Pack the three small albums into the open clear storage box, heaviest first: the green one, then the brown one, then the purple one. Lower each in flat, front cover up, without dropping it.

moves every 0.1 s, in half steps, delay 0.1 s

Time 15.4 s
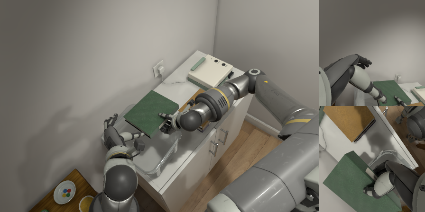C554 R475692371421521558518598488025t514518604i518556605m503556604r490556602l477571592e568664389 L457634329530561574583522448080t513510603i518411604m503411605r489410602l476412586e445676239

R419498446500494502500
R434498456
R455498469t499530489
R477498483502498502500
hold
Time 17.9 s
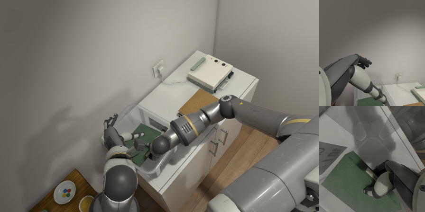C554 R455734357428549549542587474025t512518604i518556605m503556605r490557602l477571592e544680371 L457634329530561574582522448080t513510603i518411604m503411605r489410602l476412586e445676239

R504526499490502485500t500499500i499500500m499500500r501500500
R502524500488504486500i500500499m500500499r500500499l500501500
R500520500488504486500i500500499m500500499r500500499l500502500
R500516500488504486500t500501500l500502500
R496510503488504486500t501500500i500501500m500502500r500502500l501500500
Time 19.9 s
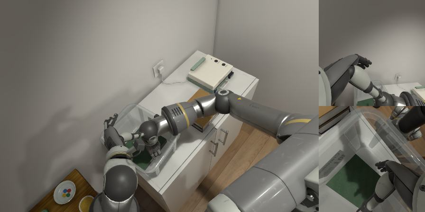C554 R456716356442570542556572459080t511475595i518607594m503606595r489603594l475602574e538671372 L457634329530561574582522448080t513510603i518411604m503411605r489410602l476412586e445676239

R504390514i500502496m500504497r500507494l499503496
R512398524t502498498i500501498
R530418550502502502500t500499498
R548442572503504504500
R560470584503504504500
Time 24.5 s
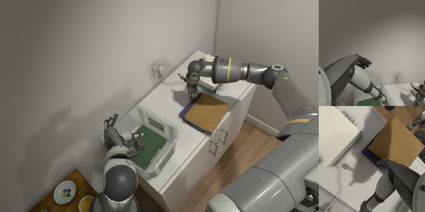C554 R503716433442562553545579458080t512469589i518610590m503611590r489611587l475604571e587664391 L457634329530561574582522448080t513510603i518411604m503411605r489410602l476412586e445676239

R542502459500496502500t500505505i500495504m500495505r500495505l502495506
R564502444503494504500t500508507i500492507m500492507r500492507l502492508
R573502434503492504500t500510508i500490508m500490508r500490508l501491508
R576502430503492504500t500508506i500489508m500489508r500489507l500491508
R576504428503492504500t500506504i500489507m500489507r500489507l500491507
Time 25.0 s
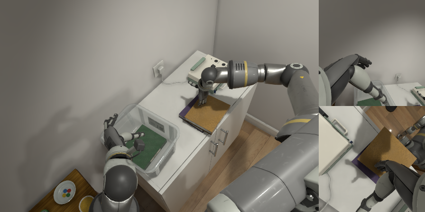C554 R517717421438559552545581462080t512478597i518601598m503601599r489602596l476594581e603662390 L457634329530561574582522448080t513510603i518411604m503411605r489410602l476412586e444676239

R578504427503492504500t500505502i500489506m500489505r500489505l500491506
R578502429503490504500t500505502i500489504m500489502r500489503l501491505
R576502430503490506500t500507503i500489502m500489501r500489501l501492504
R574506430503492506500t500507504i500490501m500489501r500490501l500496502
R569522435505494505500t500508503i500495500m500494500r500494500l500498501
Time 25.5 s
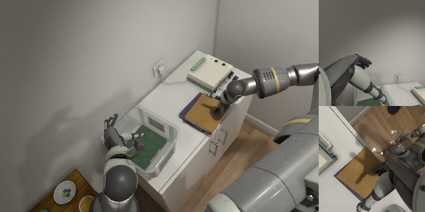C554 R537717401432555549544584468080t512487602i517582605m503583605r489584602l477581589e627653383 L457634329530561574582522448080t513510603i518411604m503411605r489410602l476412586e444676239

R560540446505494509500t500509502i500495500m500495500r500495500l500497501
R541562465508496511500t501511501m500497500
R524576482508498513500t500504501r500498500
R511576490508500513500t500511502i500492500m500495500
R507560495505500509500t500500499i501500500m500499500r500499500
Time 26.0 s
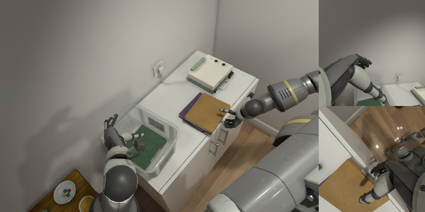C554 R548731391425545549537590475065t513499605i517576605m503576605r489577602l477578591e636649377 L457634329530561574582522448080t513510603i518411604m503411605r489410602l476412586e445676239

R506534497503500506500i500502500
Rt500496498m500502500
Rt500500499i500501500m500501500
Rt500502500
R496500503i500499500m500498500r500498500l500495501
R483500511502504502500t500505500i500495500m500495500r500495500l500492501
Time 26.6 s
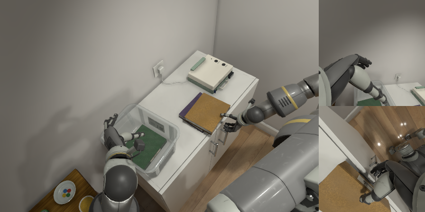C554 R549737391424541550534591477062t513501604i518576605m503576605r489577602l477578591e635652377 L457634329530561574582522448080t513510603i518411604m503411605r489410602l476412586e444676239

R469502519503508504500t500506500r500495500l500492501
R461504524503508504500i500495500m500495500r500495500l500494500
R465504522503508504500t500505500i500495500m500495500r500495500l500495500
R480502513t500505500i500495500m500495500r500495500l500495500
Rt500505500i500495500m500495500r500495500l500495500
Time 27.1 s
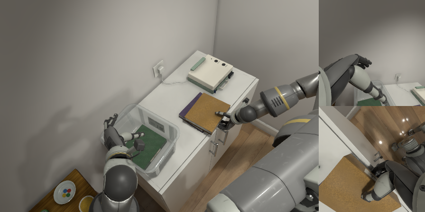C554 R542738395426538555530593477049t513508604i518569605m504569605r490570602l477567592e631658379 L457634329530561574582522448080t513510603i518411604m503411605r489410602l476412586e445676239

R498498502t500505500i500495500m500495500r500495500l500499500
Rt500504500i500495500m500495500r500495500
Rt500504500i500495500m500495500r500495500
Rt500504500i500495500m500495500r500495500
Rt500499500i500495500m500495500r500495500
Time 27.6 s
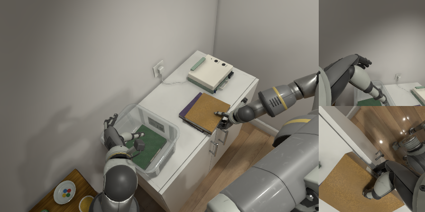C554 R541738396426537556530593477035t513514604i518561605m504561605r490562602l477565592e630659380 L457634329530561574582522448080t513510603i518411604m503411605r489410602l476412586e444676239

Rt500501500i500499500m500499500r500499500
Rt501514498i500494499m500498499r500498500
Rt502527493i500489497m500495498r500497499l500498500
Rt503533489i499484495m500492497r500495499l500497500
Ri499484495m500491497
Rt503531489i499482495m500489497r501494499l500496500
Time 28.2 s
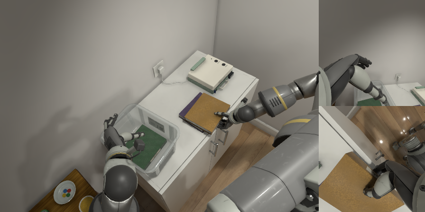C554 R541738396426537556530593478027t513518604i517558605m503559605r489560602l477565591e630659380 L457634329530561574582522448080t513510603i518411604m503411605r489410602l476412586e444676239

hold
R502496498500502500500
R500474498505500505500t503532488m501491497l501497500
R496450499508500513500
R477430495508500513500
R454420491508500511500
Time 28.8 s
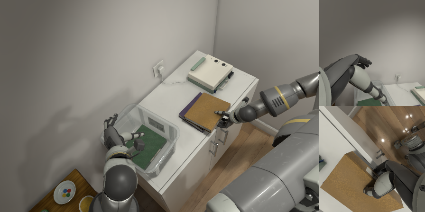C554 R541733396425532557526595481025t513519604i517557605m504557605r490558602l477561592e632656379 L457634329530561574582522448080t513510603i518411604m503411605r489410602l476412586e444676239

R434414490507498509500i500483494r500495499l500498500e476502514
R425416489505498507500e463510520
R423418488505498505500e453514523
R423420486505500505500
R418424480505500505500
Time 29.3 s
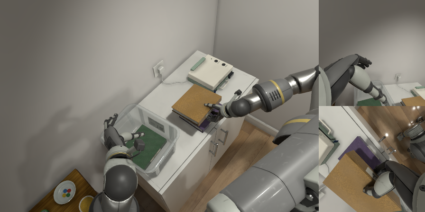C554 R524711393422524558520597486025t514519604i518557605m504557605r490557602l477559592e625657383 L457634329530561574582522448080t513510603i518411604m503411605r489410602l476412586e445676239

R413432475503498506500
R410444467503498506500
R407456462
R404470452503498504500t500530488l500499500
R403480448
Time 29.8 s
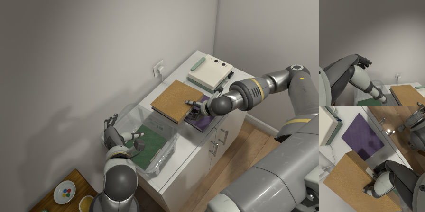C554 R501695386421521558517598488025t514519604i518557605m504557605r490557602l477559592e602665389 L457634329530561574583522448080t513510603i518411604m503411605r489410602l476412586e445676239

R404490444502498502500
R406494442502498502500
R406498440503498504500
R406500440503498504500
R406498440502498502500
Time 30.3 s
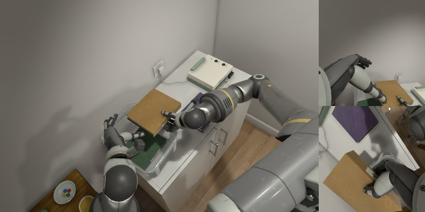C554 R478692373420519557516598489025t514519604i518557605m504557605r490557602l477559592e570672386 L457634329530561574583522448080t513510603i518411604m503411605r489410602l476412586e445676239

R410498443
R428498454500498502500
R450498467
R477498483500498502500t499530488i499484495l500499500
hold
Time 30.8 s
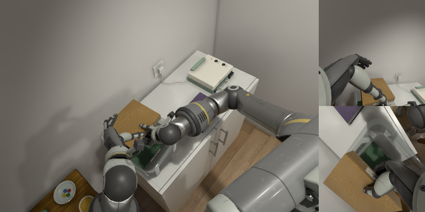C554 R455692358419519556516598490025t514519604i518557605m504557605r490557602l477559592e547673377 L457634329530561574583522448080t513510603i518411604m503411605r489410602l476412586e445676239

R500498500
hold
R500504500
R502528498504498499500
R502556498506496499500
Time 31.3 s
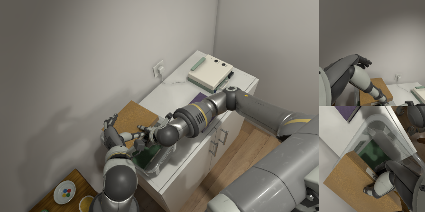C554 R453693357419519555516598490025t513519604i517557605m504557605r489557602l477559592e546673376 L457634329530561574583522448080t513510603i518411604m503411605r489410602l476412586e445676239

R500574498504496497500
R500578500501496496500
R500578500496498490500
R500574500492500487500
R500566498487500482500
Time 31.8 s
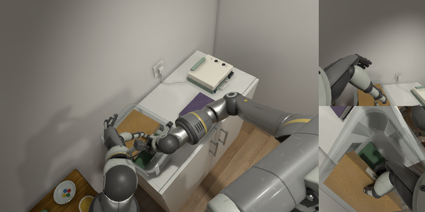C554 R453709357418521553520598492025t513519604i517557605m504557605r489557602l477559592e548680374 L457634329530561574583522448080t513510603i518411604m503411605r489410602l476412586e445676239

R500558498484500478500
R500546500485500480500
R500534500490500485500
R502518500495500493500
hold
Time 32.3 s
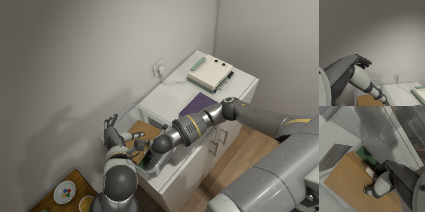C554 R453726357424541550537591480025t513519604i517557605m504557605r489557602l477559592e546683371 L457634329530561574582522448080t513510603i518411604m503411605r489410602l476412586e445676239

hold
R500496500
Rt499530488i500484495r500495498l501498500
hold
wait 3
R500506498493502493500t498516496i500492498m500496499r500498500l500499500
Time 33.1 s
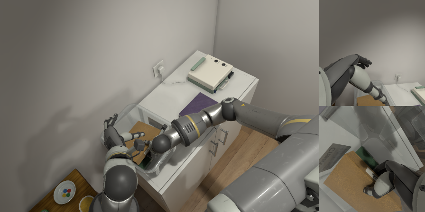C554 R453727357425544549539590479025t513519604i517557605m504557605r489557602l478558592e545683370 L457634329530561574582522448080t513510603i518411604m503411605r489410602l476412586e445676239

R500514498488504488500t501500500i500499500m500499500r500499500l499500500
R500516498487504484500t500499500i500501500m500501500r500501500l500501500
R500518500487504484500
R498516500485504484500t499502500i500501500m500501500r500501500l501500500
R498514500485504482500t500502500i500501500m500501500r500501500l500499500
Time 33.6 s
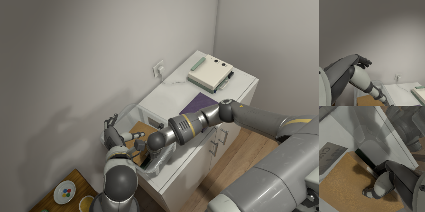C554 R454731357431556547547583470031t513515605i518559605m504558605r489559602l478561592e543682369 L457634329530561574582522448080t513510603i518411604m503411605r489410602l476412586e445676239

R495506505485506482500t500499500i500505500m500505500r500505500l500502500
R491502505485506482500t500497500i500509500m500508500r501506500l499506500
R494498503t500495499i500513499m500510500r500511500l499510499
R500494500t500493500i500513500m500511500r500511500l499513498
R506490497498500498500t499490500i500510500m500511500r500512500l499510498
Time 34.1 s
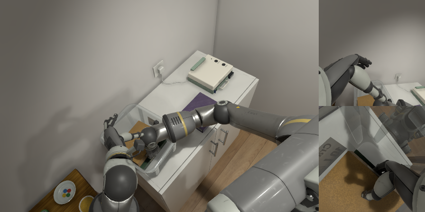C554 R453732358441569543556573460048t513508604i518571605m504568605r489568602l478573591e538681366 L457634329530561574583522448080t513510603i518411604m503411605r489410602l476412586e445676239

R507488495t500491500i500509500m500511500r500511500l500508497
R507488495t500491500i500507500m500511500r500509499l500506497
R505490495t500491500i500511499m500511500r500514499l499505497
R504490497t500490498i500513496m500512498r501513498l499506497
R502488498t500490496i500510496m500513496r501514496l499509494
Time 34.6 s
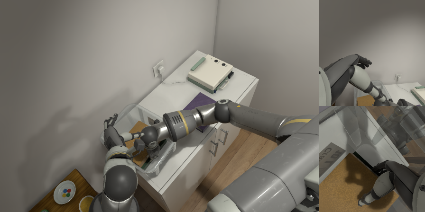C554 R454729356442569542556572460080t513493604i518588604m504587605r489588602l477584588e538680367 L457634329530561574582522448080t513510603i518411604m503411605r489410602l476412586e445676239

R500464500t500489495i500509495m500512494r500509495l500508495
R498438502t499489494i500508494m500510494r500508494l500509493
R497412505t498489493i500510493m500509493r500508494l499510491
R495398505t500490493i500511492m500509493r500509493l498511490
R495392507t501491492i500509493m500509493r500508494
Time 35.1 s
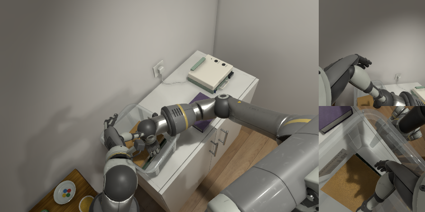C554 R454714357442569542556572460080t511477596i518603595m504604597r490604594l477597579e537675369 L457634329530561574582522448080t513510603i518411604m503411605r489410602l476412586e445676239

R502394512r500506495
R517404532500502500500l499503496
R534420551500502502500t500498498l499503496
R551450571502504502500t500499499
R561476580502504502500
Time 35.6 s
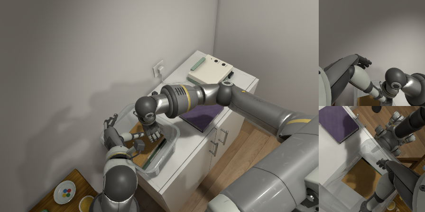C554 R459689365441569543555573459080t513469589i518610590m503611591r490611588l475603572e538663375 L457634329530561574582522448080t513510603i518411604m503411605r489410602l476412586e445676239

R564492585503504504500
R566498585503504504500
R568502585502504502500
R568504585502504502500
R566512585503504504500
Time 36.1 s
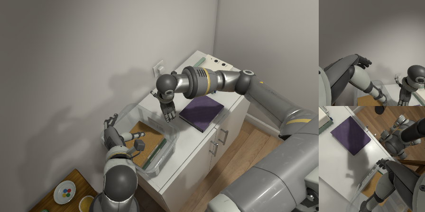C554 R476688388442566547552575459080t513469589i518610590m503611591r490611588l475604571e558662386 L457634329530561574582522448080t513510603i518411604m503411605r489410602l476412586e445676239

R566522585503504504500
R563532581502504502500
R561540578502504502500
R558548576502504502500
R560554574502504502500
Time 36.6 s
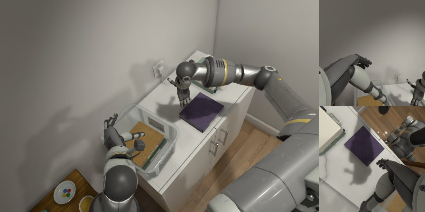C554 R491694407442564550549577458080t513469589i518610590m503611591r490611588l475604571e578664391 L457634329530561574582522448080t513510603i518411604m503411605r489410602l476412586e445676239

R558558572503504504500
R555556568
R545546556502502502500
R533532541
R518518522
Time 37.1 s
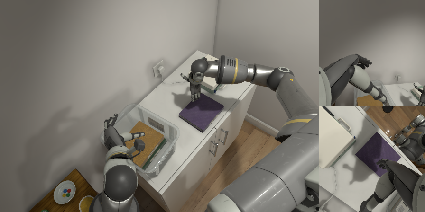C554 R507709427442562553546579459080t513469589i518610590m503611591r490611588l475604571e592666390 L457634329530561574582522448080t513510603i518411604m503411605r489410602l476412586e445676239

hold
hold
hold
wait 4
R478518516
R457538533
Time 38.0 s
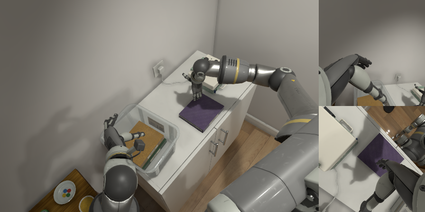C554 R508710428442562553546579459080t513469589i518610590m503611591r490611588l475604571e594667390 L457634329530561574582522448080t513510603i518411604m503411605r489410602l476412586e445676239

R442552545
R443554547
R453556538
R468558527
R484558515
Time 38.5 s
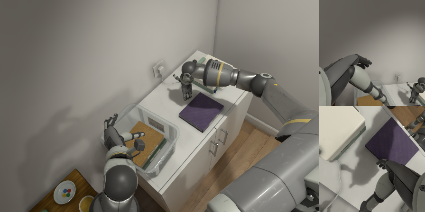C554 R496722438442562553546578458080t513469589i518610590m503611591r490611588l475604571e576672388 L457634329530561574582522448080t513510603i518411604m503411605r489410602l476412586e445676239

R498552502
R514532486e518508501
R527512476
R532500473
R536500468
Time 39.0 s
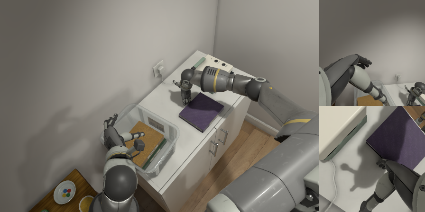C554 R495733439442562553546579459080t513469589i518610590m503611591r490611588l475604571e575675386 L457634329530561574582522448080t513510603i518411604m503411605r489410602l476412586e444676239

R536500468
R536500468m500502498 L500500500
R534498470
R534498470m500503498
R532496471m500503498
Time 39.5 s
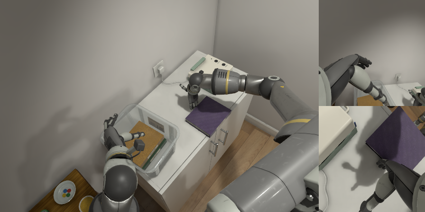C554 R504733431442562553546579459080t513469589i518610590m504609592r490611588l475604571e588675387 L457634329530561574582522448080t513510603i518411604m503411605r489410602l476412586e445676239

R530496473
R518492483
R507484495
R496464503
R493452507
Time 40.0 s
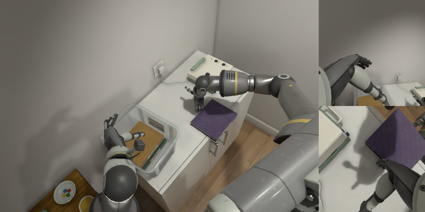C554 R510731425442562553546579459080t513469589i518610590m504612590r490611588l475604571e596673387 L457634329530561574582522448080t513510603i518411604m503411605r489410602l476412586e444676239

R495464505m500499501
R498486502
hold
hold
R520500483500498502500t500501502i500498502m500498502r500498502l501498503
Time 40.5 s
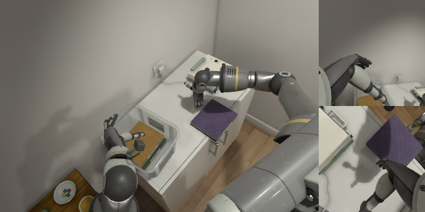C554 R510724426442562553546579459080t513469589i518610590m504611591r490611588l474604571e596671388 L457634329530561574582522448080t513510603i518411604m503411605r489410602l476412586e444676239

R543502463503496504500t500505505i500494505m500495505r500494505l502495506
R567504447503494504500t500508507i500491507m500491507r500491507l502492508
R575504438503494504500t500510508i500489508m500489508r500490507l501491508
R581502433503494504500t500508506i500489507m500489507r500489507l500491508
R580502431503492504500t500506504i500489507m500489507r500489507l500491507
